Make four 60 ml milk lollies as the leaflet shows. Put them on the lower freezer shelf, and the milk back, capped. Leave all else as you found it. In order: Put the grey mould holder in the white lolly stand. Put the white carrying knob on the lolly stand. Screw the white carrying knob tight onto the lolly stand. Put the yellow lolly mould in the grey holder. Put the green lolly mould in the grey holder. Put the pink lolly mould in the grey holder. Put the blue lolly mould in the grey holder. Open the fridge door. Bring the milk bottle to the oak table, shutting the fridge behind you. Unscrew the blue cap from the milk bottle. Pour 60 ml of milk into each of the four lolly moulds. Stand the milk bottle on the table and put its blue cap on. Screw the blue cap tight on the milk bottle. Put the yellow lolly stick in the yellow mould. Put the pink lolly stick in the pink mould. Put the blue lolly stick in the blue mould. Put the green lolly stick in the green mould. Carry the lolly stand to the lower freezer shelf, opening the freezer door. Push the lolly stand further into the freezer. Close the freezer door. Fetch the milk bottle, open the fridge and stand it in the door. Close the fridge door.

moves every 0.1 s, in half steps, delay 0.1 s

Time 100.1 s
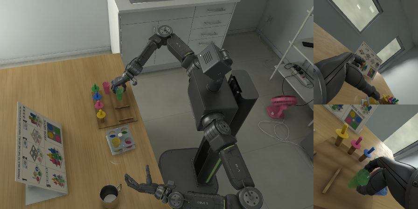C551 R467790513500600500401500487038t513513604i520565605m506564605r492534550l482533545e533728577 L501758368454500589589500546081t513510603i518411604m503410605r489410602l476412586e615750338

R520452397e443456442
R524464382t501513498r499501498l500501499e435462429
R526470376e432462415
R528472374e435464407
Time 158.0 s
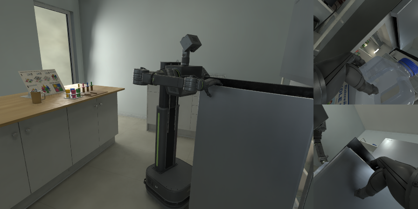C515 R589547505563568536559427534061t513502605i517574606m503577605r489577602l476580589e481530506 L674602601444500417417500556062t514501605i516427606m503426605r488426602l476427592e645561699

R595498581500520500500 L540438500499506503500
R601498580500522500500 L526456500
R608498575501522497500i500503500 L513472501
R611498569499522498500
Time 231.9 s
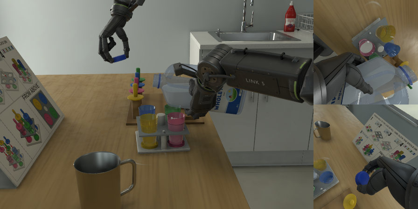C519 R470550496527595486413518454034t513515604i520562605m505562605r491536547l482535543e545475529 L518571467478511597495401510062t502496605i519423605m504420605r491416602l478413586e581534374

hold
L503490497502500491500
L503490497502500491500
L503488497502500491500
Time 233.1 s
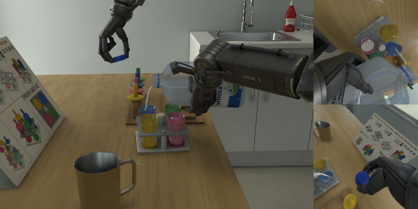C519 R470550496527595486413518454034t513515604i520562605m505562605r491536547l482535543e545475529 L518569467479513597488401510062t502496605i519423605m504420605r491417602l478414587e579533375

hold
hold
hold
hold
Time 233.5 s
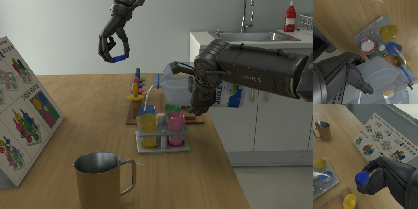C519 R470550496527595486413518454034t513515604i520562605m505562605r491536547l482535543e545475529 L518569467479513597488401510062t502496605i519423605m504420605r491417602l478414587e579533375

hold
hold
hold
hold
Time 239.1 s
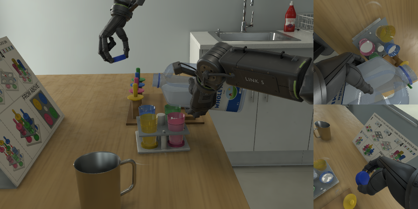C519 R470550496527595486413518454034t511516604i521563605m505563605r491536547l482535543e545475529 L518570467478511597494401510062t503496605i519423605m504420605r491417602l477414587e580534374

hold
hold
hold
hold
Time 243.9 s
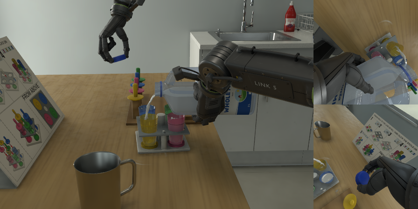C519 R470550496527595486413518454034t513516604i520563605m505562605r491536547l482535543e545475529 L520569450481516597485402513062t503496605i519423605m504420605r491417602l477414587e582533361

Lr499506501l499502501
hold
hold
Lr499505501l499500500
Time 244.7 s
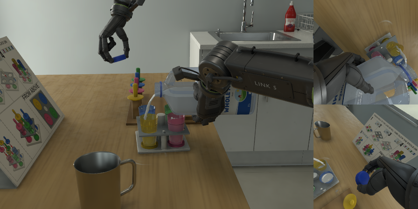C519 R470550496527595486413518454034t513516604i520563605m505562605r491536547l482535543e545475529 L520569450481516597485402513062t504496605i519422605m504420605r490417602l477414587e582533361

hold
hold
hold
hold
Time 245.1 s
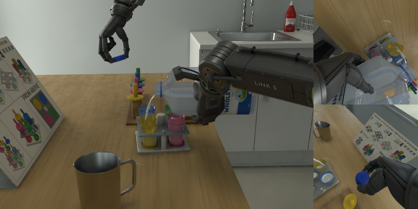C519 R470550496527595486413518454034t513516604i520563605m505563605r491536547l482535543e545475529 L520569450481516597485402513062t504496605i519422605m504420605r490417602l477414587e582533361

hold
hold
hold
hold
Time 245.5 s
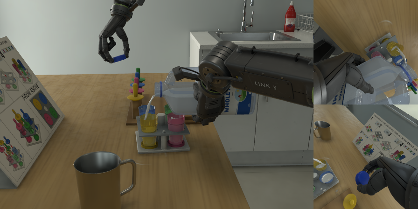C519 R470550496527595486413518454034t513516604i520563605m505563605r491536547l482535543e545475529 L520569450481516597485402513062t504496605i519422605m504420605r490417602l477414587e582533361

hold
hold
hold
hold
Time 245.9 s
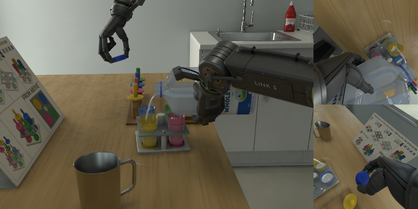C519 R470550496527595486413518454034t513516604i520563605m505563605r491536547l482535543e545475529 L520569450481516597485402513062t504496605i519422605m504420605r490417602l477414587e582533361

L503498497500500502500
L503502497501500506500
L504504499502500508500
L504504499502500508500
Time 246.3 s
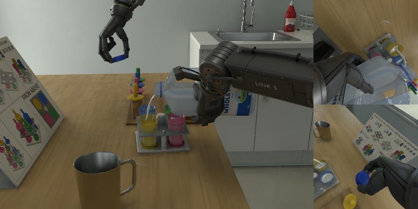C519 R470550496527595486413518454034t513516604i520563605m505562605r491536547l482535543e545475529 L520570450480516597488402513062t504496605i519422605m504420605r490417602l477414587e583534360

L503498497
L503496497503500503500
hold
hold
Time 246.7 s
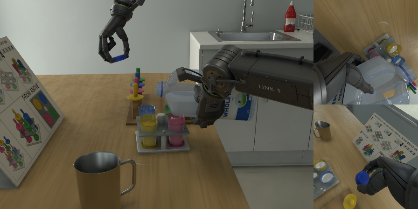C519 R470550496527595486413518454034t513516604i520563605m505563605r491536547l482535543e545475529 L520570450480515597493401513062t503496605i519423605m504420605r490417602l477414587e584534360

hold
hold
hold
hold
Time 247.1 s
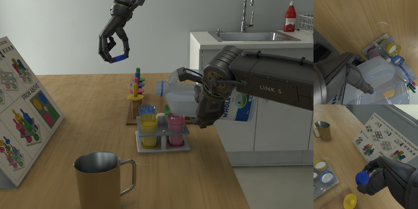C519 R470550496527595486413518454034t513516604i520563605m505562605r491536547l482535543e545475529 L520570450480514597494401513062t503496605i519423605m504420605r490417602l477414587e584534360

Rt501520496
hold
hold
hold
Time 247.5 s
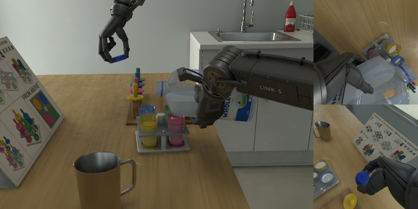C519 R470550496527595486413518454034t513516604i520563605m505562605r491536547l482535543e545475529 L520570450480514597494401513062t503496605i519423605m504420605r490416602l477414587e584534360

Rt501519495
hold
hold
L503492497502500500500
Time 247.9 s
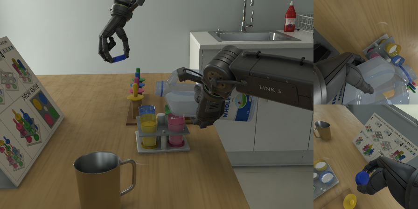C519 R470550496527595486413518454034t512516604i520563605m505562605r491536547l482535543e545475529 L520570450480514597494401513062t503496605i519423605m504420605r490417602l477414587e584534360

L503490497501500504500
L503486497500500510500
L505482497501500514500
L505480493500498520500
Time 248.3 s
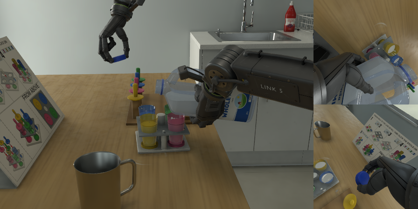C519 R470550496527595486413518454034t512516604i520563605m505562605r491536547l482535543e545475529 L520570450479514597497401514062t503496605i519423605m504420605r490416602l477414587e584535360

L505478485501498524500e513502477
L502480471498496531500e520502469
L501482459497494535500e529504463
L500486451498494539500e537506461
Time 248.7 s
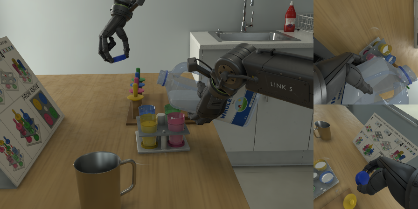C519 R470550496527595486413518454034t512516604i520563605m505562605r491536547l482535543e545475529 L520566447475511596517403515061t501495605i519423605m504420605r490416602l477413586e589536354

L501486449498494539500e541506463
L501486447496494540500e541506465
R505498497 L500484445496494540500e544506468
R507496494500498502500 L500486445496494540500e545508472
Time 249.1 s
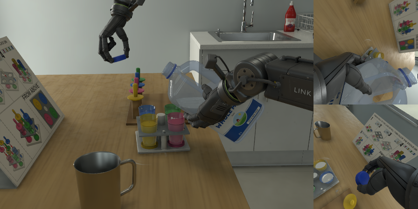C519 R470550496527595486413518454034t512516604i520563605m505562605r491536547l482535543e545475529 L519565438469507595541411520061t499495604i519423605m504420605r491416602l477412586e598537348

R511494485498494502500 L500486445496494540500e546508478
R523488462499480504500 L499488447497492542500e545508482
R538484439497464507500 L499488447497492542500e544508486
R549480416496450509500 L499488449498492539500e543508493
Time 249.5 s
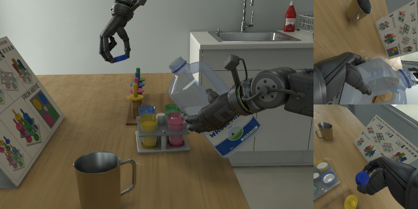C519 R472549492526596488416516448034t512516604i520563605m505562605r491536547l482535543e546474530 L518563428465501594563427525061t498495604i519423605m504420605r491416602l477412585e607539344

R559478402496442509500 L499486447498492539500e544508497
R561476395494438511500 L499486447498494539500e541510501
R565474392494436511500 L498488445497494542500e538510506
R565474392494434511500 L498488445497492542500
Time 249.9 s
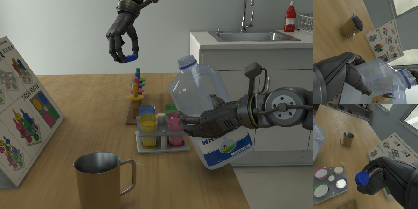C519 R481546476523597494438509422034t512516604i520563605m505562605r491536547l482535543e545473529 L517561419462494592579447529061t498496604i518424605m504420605r490416602l477412586e615541344

R564474390494434509500 L497488447497492542500
R564476390494434509500e474500463 L497488447497492542500e523512520
R566476390494434509500e470498457 L497490449496492540500e517512523
R566474390494436511500e467498452 L501498457497494533500e509512523
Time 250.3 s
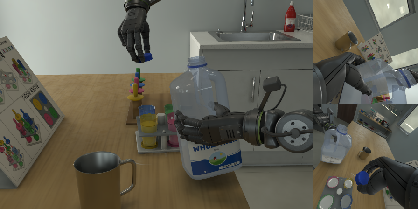C519 R491543459518598498469504405034t512516604i520563605m505562605r491536547l482535543e543473526 L516559410460487591588468534061t498496604i518424605m503420605r490416602l477412586e619542346

R567474392494436511500e466500446 L501506465498496527500e500508520
R565476394494436511500e464500438 L501516477499498516500e492508520
R563476394494436511500 L502526489502498508500t513466499i500525498m501516499r500504500l499501501e488506519
R565476394496434511500 L503526497e487506515
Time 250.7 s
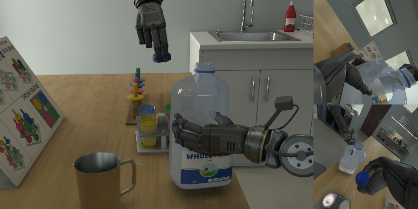C519 R501539440511599501508500400034t512516604i520563605m505562605r491536547l482535543e537472517 L515561404461482590592486537061t499496604i518424605m503421605r490417602l477413586e621544350

R565476394494436511500 L502520502e488504511
R564476398494438509500 L502512502m500516498r500505501l500502501e489504506
R559478403494442509500 L502508502t510465498e491502506
R547482424495452507500 Lt507465498i499525497e493502504
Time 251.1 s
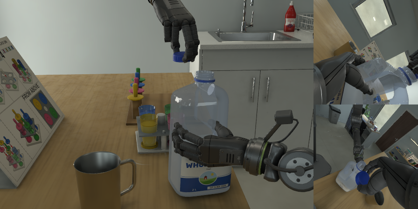C519 R512535422504600501546500411034t512516604i520563605m505562605r491536547l482535543e532472504 L515565403461481590592487537062t502497605i518424605m504421605r490417602l476413586e620544352

R535488445497466505500
R521492473498482502500 Lt505465497
hold
Lt504465497r501503500
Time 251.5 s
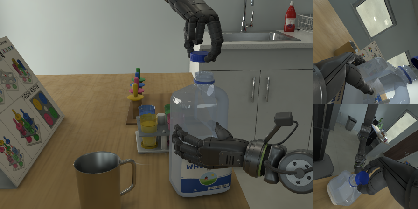C519 R518533410500600500565500424034t512516604i520563605m505562605r491536547l482535543e529472493 L515566403461481590592486537062t502497605i518424605m504421605r490418602l477414587e619545352

hold
Lt502465497
hold
hold
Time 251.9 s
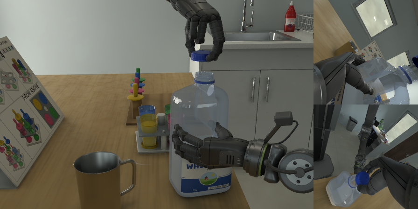C519 R519532410500600500566500425034t512516604i520563605m505562605r491536547l482535543e529472493 L515566403461481590592486537062t502497605i518424605m504421605r491418602l477414587e619545352

R501500504 Lt501465496r500504500
R501500506
hold
Lt500464496m501515498r501505501
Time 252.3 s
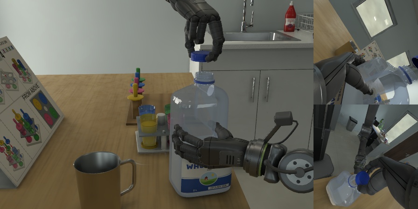C519 R518533411500600500566500425034t512516604i520563605m505562605r491536547l482535543e529472493 L515566403461481590592486537062t501497605i518424605m504422605r490418602l477414587e619544352

hold
hold
R502502502 Lt499465497r500504500
R504506501
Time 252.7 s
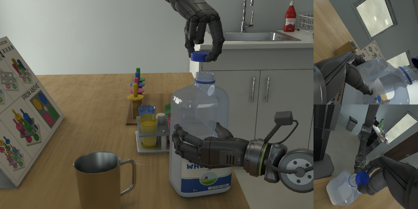C519 R519533411500600500566500425034t512516604i520563605m505562605r491536547l482535543e529472493 L515566403461481590592485537061t501497605i519424605m505422605r491418602l477414587e619544351

R509514502 Lt498465496
R511518502
R511522502500498502500
R509522502
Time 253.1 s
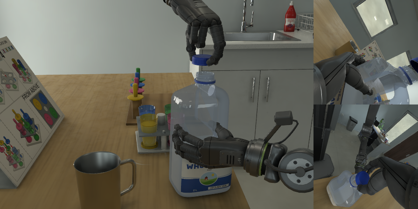C519 R520535411500600500566500425034t512516604i520563605m505562605r491536547l482535543e529474493 L515565403461481590592485537061t500497605i518424605m505422605r491418602l477414587e619544351

R506522501 Lt497465496i500524497
R504520501
R504518501
R503516503
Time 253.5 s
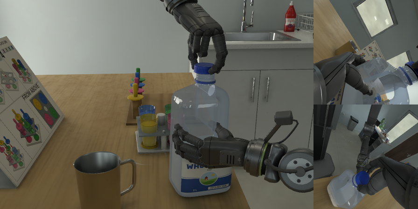C519 R520539411499600500566501425034t512516604i520563605m505562605r491536547l482535543e529475493 L515565403461481590592485537061t500497604i519424605m505422605r491418602l477414587e619544351

R503514503t501521495
R501514504t502522495i498489498 Lt496465496i499523498r501505501
Rt502524494i499488498m500490498 L501500504
hold
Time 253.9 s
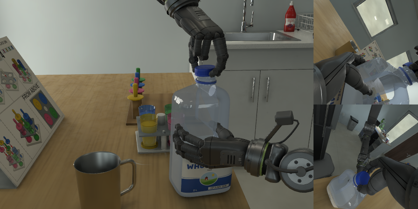C519 R521541411500600500566500425034t513516604i520563605m505562605r491536547l482535543e529477492 L516565403461481590592485537061t500497604i519424605m505422605r491418602l477414587e619544351

Rt501522494
Rt501521495i498488498 Lt495466496r501504500
Rt501519495m501490497
R501502504500504500500t501518496i498489498
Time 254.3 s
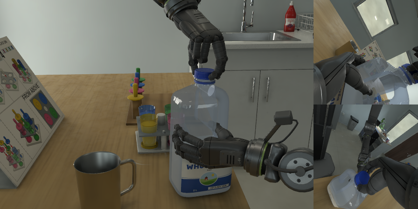C519 R520541411499600500566500425034t513516604i521563606m505562605r491536547l482535543e529477492 L515566403460481590592484537061t500497604i519424605m505422605r491418602l477414587e619544351

R501502504500526500500m500491498e501490512
R501502504500554500500t500517496i498490498
R501502504500586500500e509450541
R500502502498604500500t502516497m500492498 Le494498509
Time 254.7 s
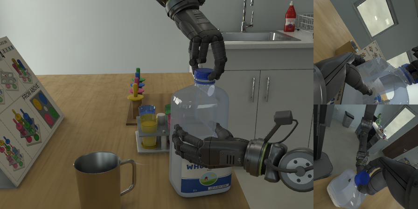C519 R520541411499600501550501413034t512516604i520563606m505563605r491536547l482535543e530473497 L515566403460481590592484537061t500497604i519424605m504422605r491418602l477414587e620545351

R502500502498598500500t502519496i498489498m500490498e508402498
R502500502496578501500
R503500503498562498500t502521495e508414461
R505502503500556498500e504460481
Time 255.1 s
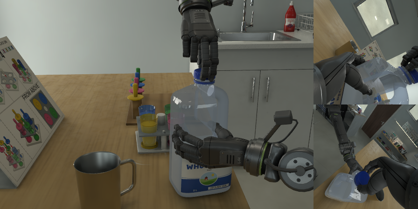C519 R520541411499600501502501400034t512515604i520562606m505562605r491536547l482535543e531460496 L515565403460481590592484537061t500496604i519424605m504421605r491418602l477414586e619545351

R507502503500566498500e497538525
R505502503500590500500
R497502505498614502500t502519496
R495500505497626503500e490578480
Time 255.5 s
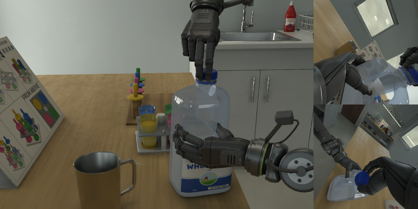C519 R521541410501600502463502407034t511516604i520562606m505562605r491536547l482535543e531460497 L516565403461481590592484537061t499497604i519424605m505422605r492418602l477414586e620544351

R496500501497630503500e486546444
R500500498498628502500t502518496i499491498m501492498e485498403
R504500499500628502500m501493498e491458373
R504500501502628502500t502518496e506422347
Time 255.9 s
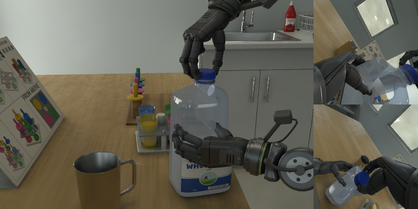C519 R520541411501600499409501459034t512515604i520562605m505562605r491536547l482535543e529470491 L515565403460482590592484537061t499497604i519424605m504421605r492418602l477414586e619545351

R503500503502620502500t503518496e523410348
R501498504502604502500t503520495i498490498m500491497e533424366
R501498504502578502500t502511498i499495499m500495499e530450403
R501498504502546502500t500501500i500499500m500499500
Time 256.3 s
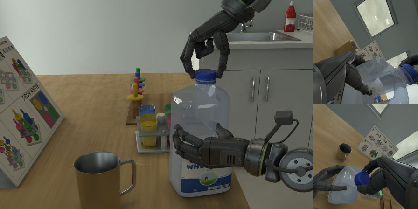C519 R520542411500600499406500535034t512515604i520562605m506562605r491536547l482535543e532454462 L516565403461481590592484537061t499497604i519424605m504422605r492418602l477414586e619545351

Rt500499500i500501500m500501500
Rt500499500i500502500m500502500
Rt501499500i500503500m500502500
Rt501498500i500503500m500503500
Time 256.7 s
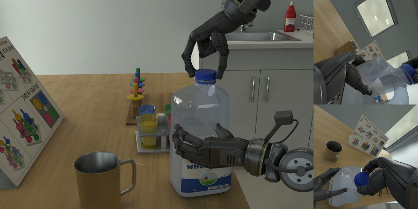C519 R520541411500600500412499548038t511512604i521563605m506563605r491536547l482535543e534453460 L515565403461481590592484537061t499497604i519424605m504422605r492418602l477414586e619545351

Rt501495500i500506500m500506500r500500501l500500501
Rt501496500r500498505l500498504
Rt501498500r500499504l500499503 Li500524498m501515499r499505501
Rr500499506l501499504
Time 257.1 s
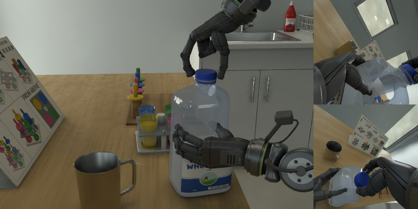C519 R520541411500600501412499548048t512508604i521569605m506569605r491535548l481535544e534453459 L516565403461481590592484537061t499497604i519424605m504422605r492418602l477414586e620545351

R502498502498488500500i499500500l501499503e504488499
R502498502500464500500r500499504e504476509
R500498502500434500500
R501498504500406500500l500500501e491484561
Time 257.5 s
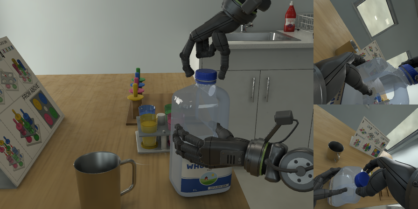C519 R520541410499600500409499540049t512508604i520570605m506570605r491534554l482533549e534451460 L516565403461481590592484537061t499497604i519424605m505422605r491418602l477414586e620545351

R503500505500386500500e476516607
R503500505500378500500e477526623
R501500506500374500500e485534630
R501498504500374500500e494532626
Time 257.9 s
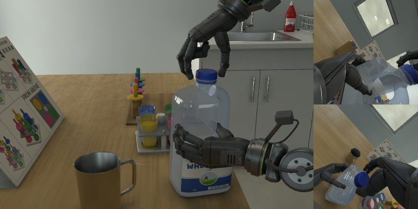C519 R521542410500600501402500479049t512508604i520570605m506570605r491533556l482533550e531451474 L516565403460481590592484537061t499497604i519424605m505422605r491418602l477414586e619544351

R501498504498372500500e502526606
R503498503498372498500e508502564
R502498502498384498500e511458506
R502496498496410499500
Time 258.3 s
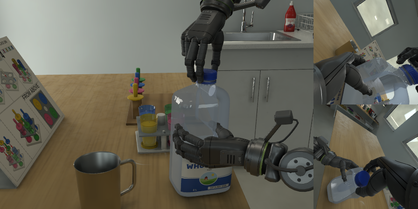C519 R521542411500600503445502416049t512508604i520570605m506570605r491533556l482533550e531455492 L516565403461481590592484537061t499497604i519424605m505422605r491418602l477414586e620544351

R497494497494444501500e522416420
R493492497497472503500e518444439
Re510474469
Li500523498r500504500
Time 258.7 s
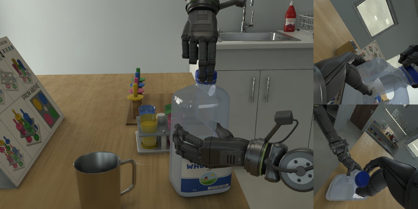C519 R521542410500600501485500401049t512508604i520570605m506570605r491533556l482533550e534443483 L516565403461481590592484537061t499497604i519424605m505422605r491418602l477414586e619544351

hold
hold
hold
hold
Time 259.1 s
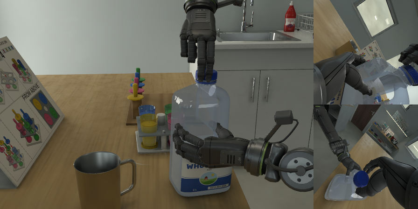C519 R520541411499600500486500401049t512508604i520570605m506570605r491533556l482533550e534441481 L516565403461481590592484537061t499497604i520424605m505422605r491418602l477414586e619544351

hold
R509502502500514498500t500504500i500497500m500497500e481568572
R507502503500530498500t500510500i500491500m500491500
R495500507498544502500t500507500i500493500m500493500
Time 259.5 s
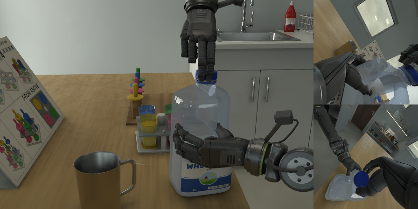C519 R521542410500600501485501401048t512509604i520569605m506569605r491533556l482533550e533444484 L516565403461481590592484537061t499497604i520424605m505422605r491418602l477414586e619544351

R493496506497548505500t501513498i500494499m499494499r500500499l501500499
R496496501498550502500t502525494i499490498m499490497r500500497l501500498
R500496498498550502500t504537487i498483496m499484494
R500496498498550502500t503535487l500500498
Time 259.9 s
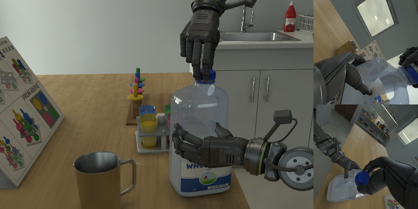C519 R521542411500600501459500409035t513516604i520563605m505564605r491533554l482533549e531460497 L515566403460482590591484537061t500497604i520424605m505422605r491418602l477414586e620545351

R502496500498548502500t504537485i498479494m500481493r500500498l500500498
R500496502498548500500r500500498e495522487
R502496502498548500500t503535486i497480495r500500498l501501498
R502496502500548500500t503533488i497483496m499484495r500500498 Lr501505501
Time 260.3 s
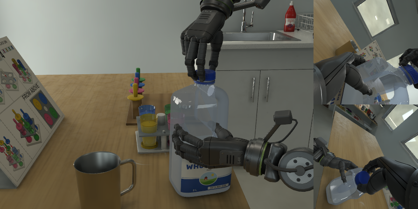C519 R520542411500600500434500425033t513517605i521562605m506563605r491533552l482533546e530467497 L515566403460482590591484537061t500497604i520424605m505422606r491418602l477414586e620544351

R502498500500548500500t502528491i497486497m499487496r500500498l500501498
R502498500500548500500t502526492i498487497m499488496r500501498e494498460
R502498500500548500500t501520495i498490498m500491497r500501498l500500498
R502496502500548502500l500501499e495492456
